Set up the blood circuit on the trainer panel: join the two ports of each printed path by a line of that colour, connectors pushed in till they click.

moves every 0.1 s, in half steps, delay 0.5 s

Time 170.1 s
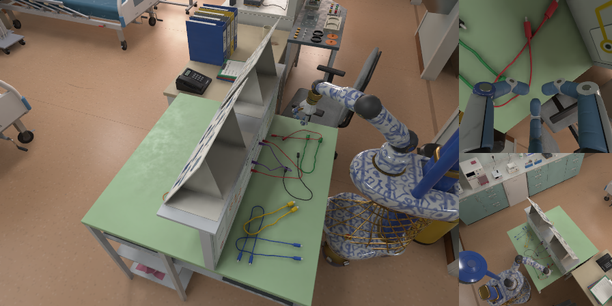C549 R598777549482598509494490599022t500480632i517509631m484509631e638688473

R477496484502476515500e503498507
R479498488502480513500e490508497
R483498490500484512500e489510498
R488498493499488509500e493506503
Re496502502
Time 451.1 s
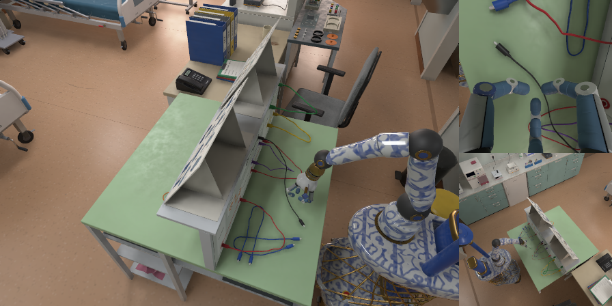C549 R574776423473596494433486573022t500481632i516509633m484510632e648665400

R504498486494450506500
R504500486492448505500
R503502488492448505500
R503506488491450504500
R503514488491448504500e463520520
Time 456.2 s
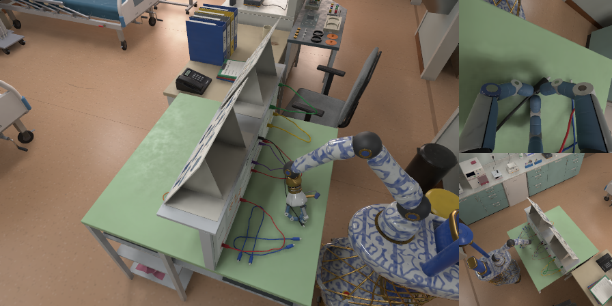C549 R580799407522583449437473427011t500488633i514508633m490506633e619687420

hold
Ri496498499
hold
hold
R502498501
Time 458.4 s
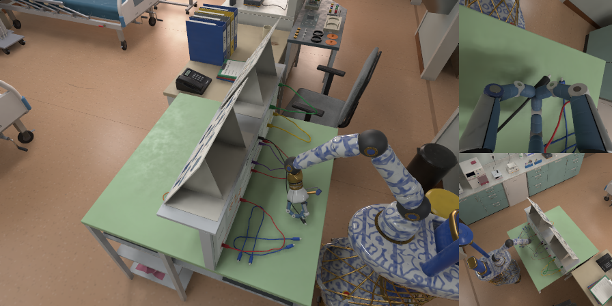C549 R580791407521583449436472429002t500492633i507504629m492507633e623684419

R479462520495546490500t500513490i489493491m516487484
R478472522495546490500i488493490m517487484
R479476523493544489500t500511492i491495493m514488487
R480478521493544489500t500510493i492495494m513489488
R481480519493544489500
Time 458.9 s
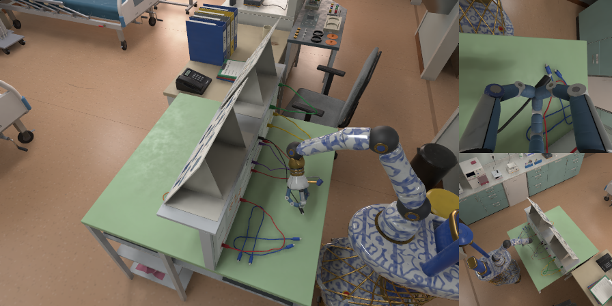C549 R575774411513581443417477449000t500492633i506504629m493507633e629678418

R481480519492546490500t500512491i490494492m515488486
R480480521492546490500
R480480521490544489500t500511492i491495493m514488487
R480480521489544491500t500512491i489494491m515487485
R480478521489544491500t500511493i492495494m513489488
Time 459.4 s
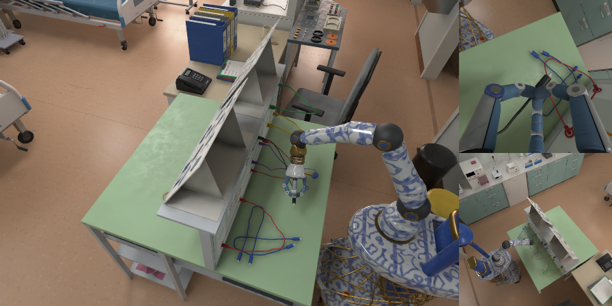C549 R569766417495578437401486490000t500492633i506503630m494507634e633676419

R480478518489544491500t500512491i490494492m515488486
R480480518488544493500
R481480519488544493500
R480478521488544493500
R480478518487544495500
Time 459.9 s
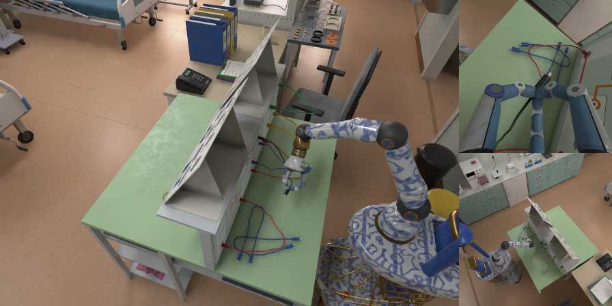C549 R563760422476574437406498533000t500492633i506503630m494507634e636674419

R480478518487544495500t500513490i488493490m516487484
R480478518486544496500t500514489i487492488m518486482
R480480518486544496500
R479480520486544496500
R473478521485544498500
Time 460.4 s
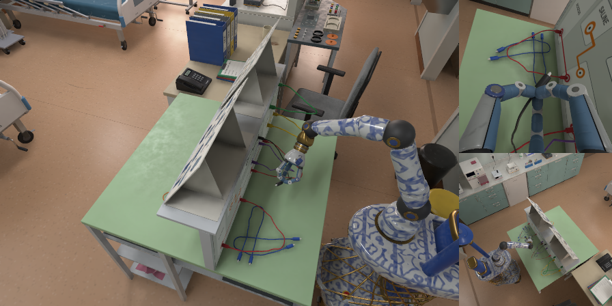C549 R556754428456570444428511569000t500493633i506504630m494507634e640672418

R465480523484544500500
R452484525487538499500
R440488527488530500500
R441494525493520500500e466516503
R448498520497512501500
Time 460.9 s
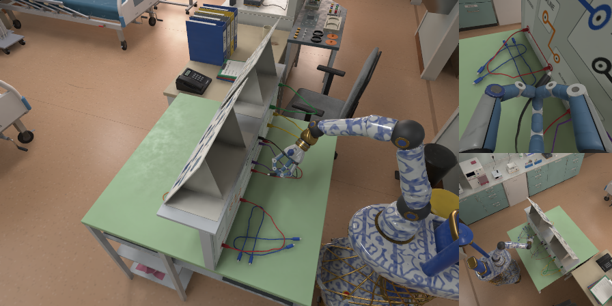C549 R549748434437566459468526591000t500493633i506503630m494507634e644668414

R468500511499506502500
R489500503
R500498500t500512491i490494492m515487486
Rt500511492i491495493m513488487
hold
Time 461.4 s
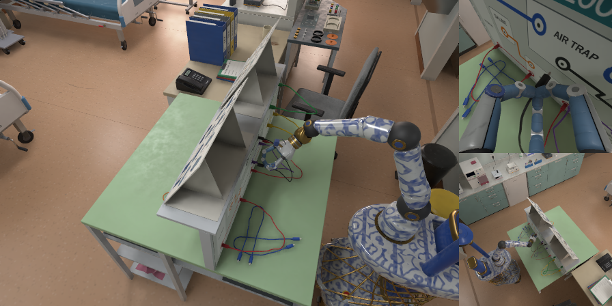C549 R536745441428563471494536593000t500493633i506503630m494507634e640670414

hold
hold
hold
hold
R497500501499504495500
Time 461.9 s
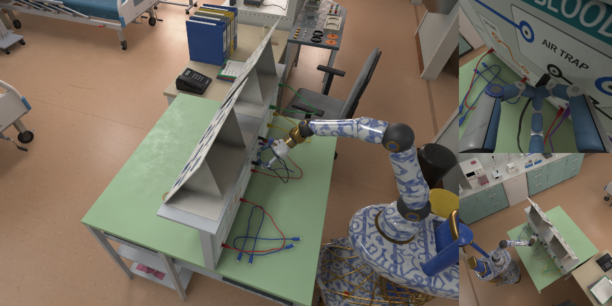C549 R532744442427562472496537593000t500493633i506503630m494507634e637672414

R492502502498508492500
R490504501497510489500
R490504501496510488500
R492502502498508492500
R492500502
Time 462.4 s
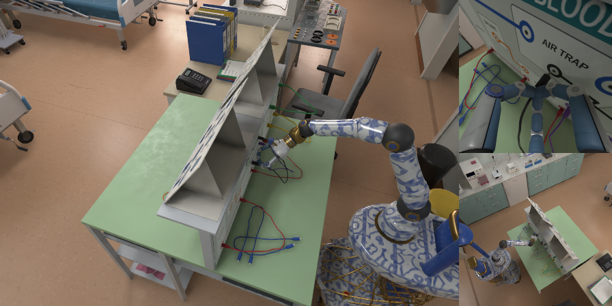C549 R532744442427562472496537593000t500493633i506503630m494507634e637672414

R493498500
R495498501
R493500503500502504500
R493502503503506511500t500512491i489494491m515487485
R493500503506510513500t500513490i488493490m516487484
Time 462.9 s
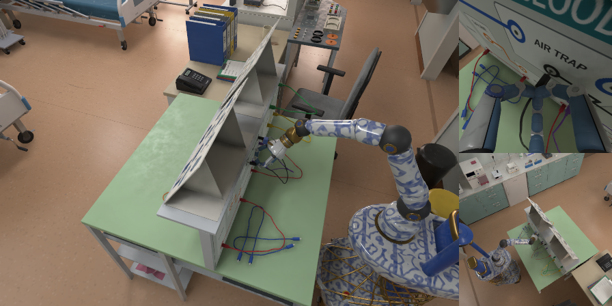C549 R530746443431568476507539592000t500493633i506503630m494507634e634673413

R495500504506510513500t500515489i487492488m518486482
R500502500499498497500
hold
Ri486492488
hold
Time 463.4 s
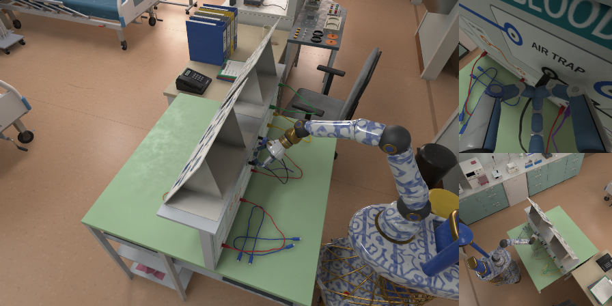C549 R528746443428566478507539592000t500493633i506503630m494507634e635673413

hold
hold
Rt500512491i489493491m515487485
R498498499499500502500t500511492i491495493m513488487
R498498499502506508500
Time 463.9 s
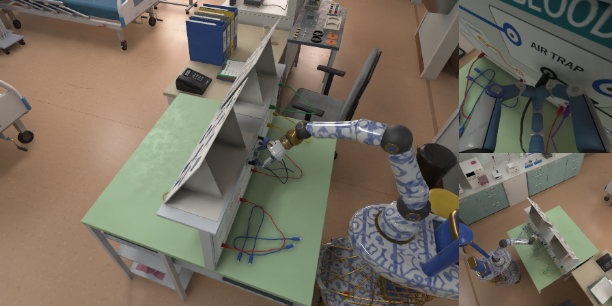C549 R528746443427565480508538592000t500493633i506504630m494508634e635672413

R500496500505510515500i490494492m514487486
R499494502506512517500t500513490i488493490m516486484
R499496502507512516500t500512492i490494492m515487486
R495498504504508509500t500513490i488493490m516487484
R492498505t500514489i487492488m518486482
R489500507t500515488i486492487m519485481
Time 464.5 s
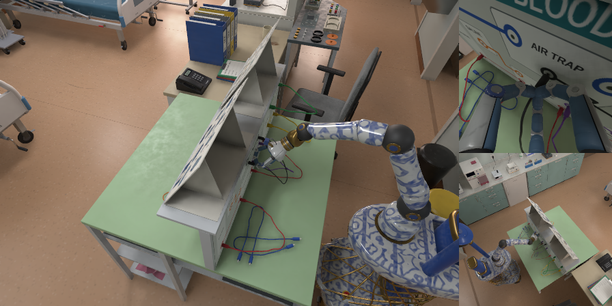C549 R528745443423562483509537592000t500493633i506504631m494508634e636672412

R484502507
R481502508
R481500508
R481500508
R479500508
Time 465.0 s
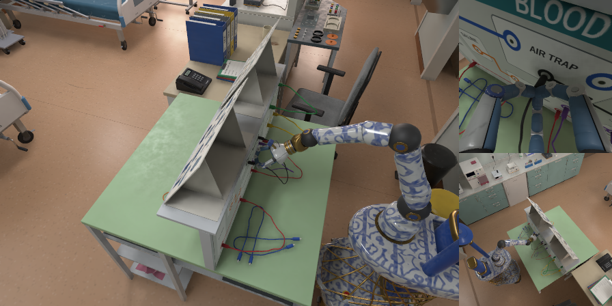C549 R528744443417555490512535593000t500493633i506503631m494508634e640670412

R476500509
R475500511
R472500511
R472500511
R495504501500500500500
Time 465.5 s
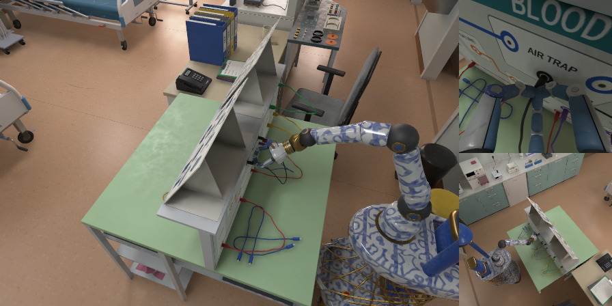C549 R527745444417555489512535593000t500493633i506504631m493507634e638671412

R496502502
hold
hold
hold
hold
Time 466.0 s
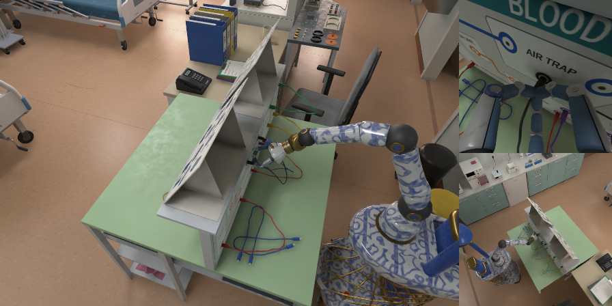C549 R526745444417555489512535593001t500492633i506503630m492507634e637671413

R496496502502502501500i487492488
R500496500t500511492i491495492m515488486
R503498499t500500496i500500498m503495493
R507498500t500492499i508504501m494500497
R513496498t500490499i509505502m492501498
R516492496500498500500t500490501m491502500
R521492496500496500500t500496501m493502501
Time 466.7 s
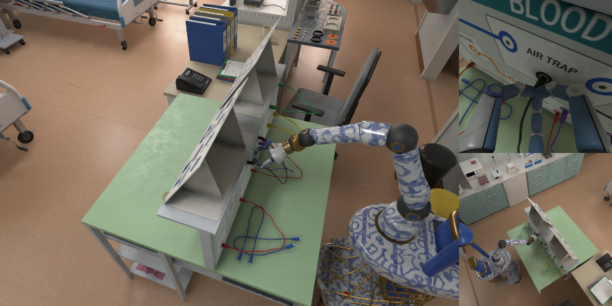C549 R526745444417555490512535593000t500493633i506503631m493507635e638671412

R530492497500494500500m496501500
R546488493503490499500t500501500m499500500
R558490486504484498500m501500500
R569498471507472497500m502500500
R574508463509460496500
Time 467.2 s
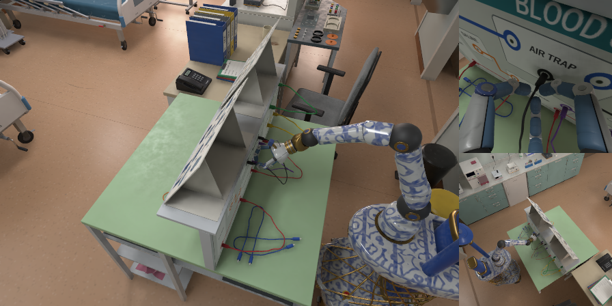C549 R529744443417555489511535593018t500482632i514508632m486508632e640669412

R565514457512452496500
R551518458514448497500
R534520462514448497500
R522520467514446497500
R517520468513446498500
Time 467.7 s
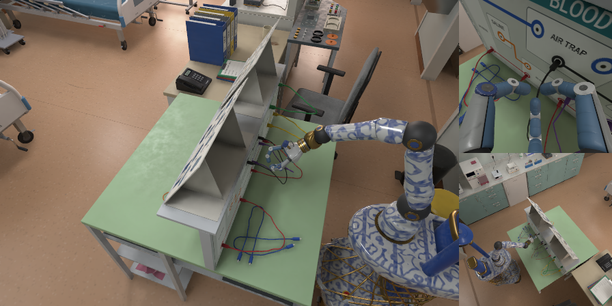C549 R544742438420556478495530595019t500483633i515508632m484509632e649665410

R517520468513446501500
R521520466512448503500
R523520465512448503500
R522520467511448504500
R518518466511448504500
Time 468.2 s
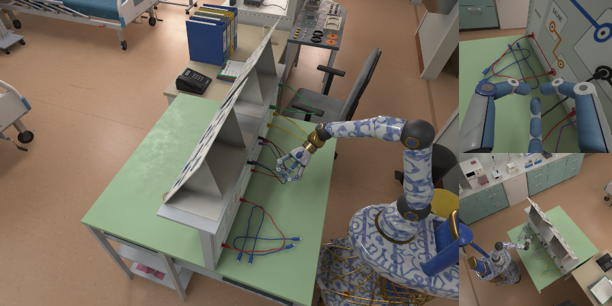C549 R556747427439563451451518585018t500483633i515508632m485509632e649666412

R515518467511448504500
R512518468510448506500
R509520470509448505500
R506520471508448507500
R498518473508450510500
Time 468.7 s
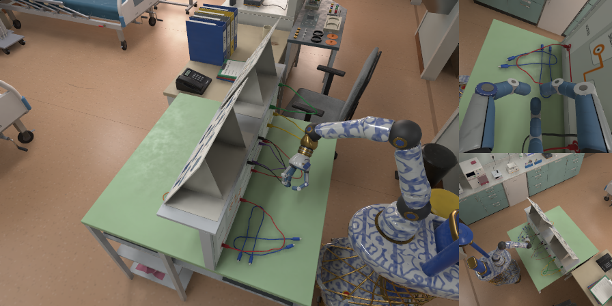C549 R563753418465568435415507553018t500483633i515508632m485509632e642670416

R492518474508450510500
R489518475507448509500
R489518475507448509500
R497518475505450510500
R503518472505450510500
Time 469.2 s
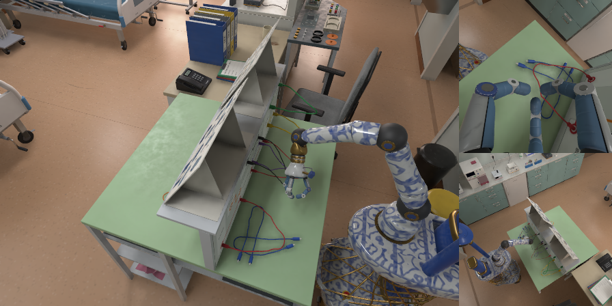C549 R566758409495573431400498505018t500483633i515508632m485509632e634675417

R507518469504448509500
R511520467503448511500
R511518467503448511500
R512516468503448511500
R510518468501450510500e484506472
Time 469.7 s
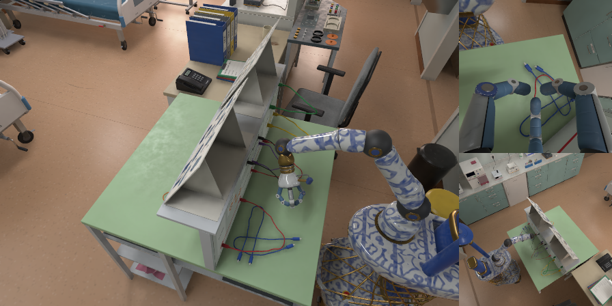C549 R565764402520577440410490457018t500483633i515508632m485509632e624681416

R507520469501450510500
R503520472501448510500
R500522472498448511500
R497528475498448511500
R492536479498450511500
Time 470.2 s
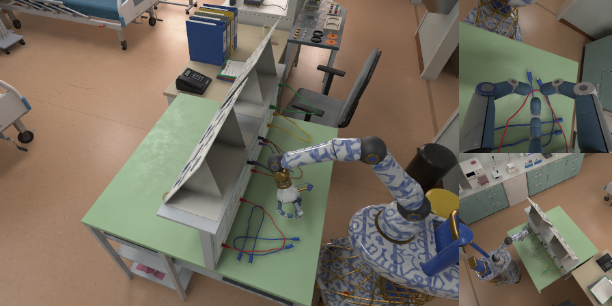C549 R569769394538582457444483419018t500483633i515508632m485509632e619684412

R486546485498454508500
R483552490499458506500
R484554492499466506500
R489550496497472505500
R495540497497480505500
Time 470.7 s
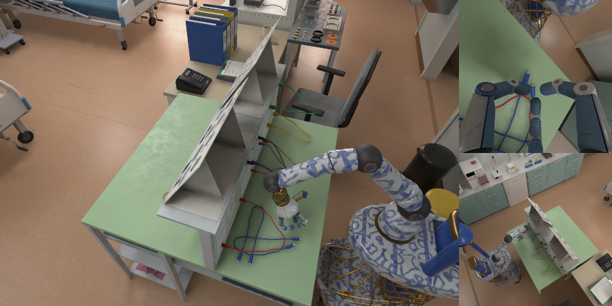C549 R569776387547586477492479403018t500483633i515508632m485509632e614687405

R500530496500486504500
R502516497501492503500
R501504498
hold
R502498501500500500500
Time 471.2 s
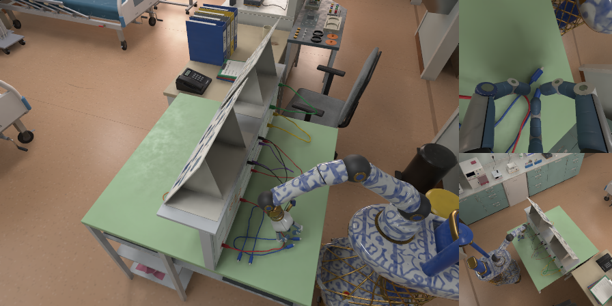C549 R565791385547588491527476407018t500483633i515508632m485509632e606697401

Rt500502500i499500500m502499500
R503502499500504500500t500502499i497499499m502498499
R507506500500508500500t500501500i499499500m501499500
R509508501500510500500t500501499i498499499m502499499
R507506500499510502500t500500501i500500501m500500501
R507506500499508502500
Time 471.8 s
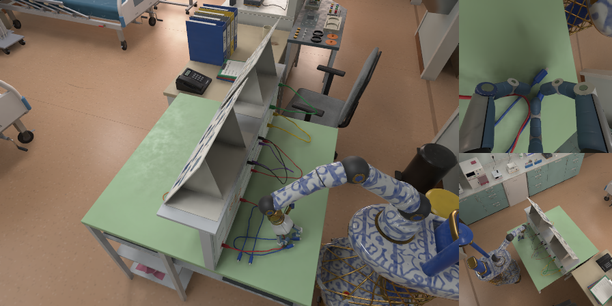C549 R565793384547588493531477408018t500483633i515508632m485509632e606697401

R507508500500508500500
R507508500500510500500
R507508500502510501500
R504506500
R504506500500502500500
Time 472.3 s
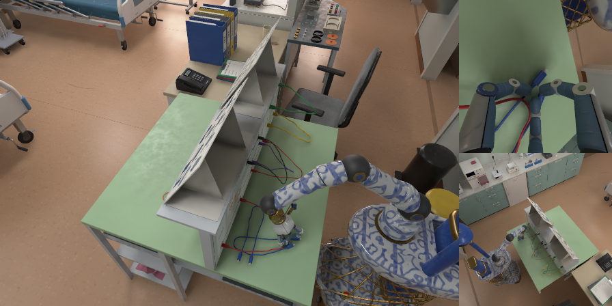C549 R567795384546588490524476406014t500485632i513507632m487508632e607696402

R502506501
R500506500
R500506500
R500506500
R500504500
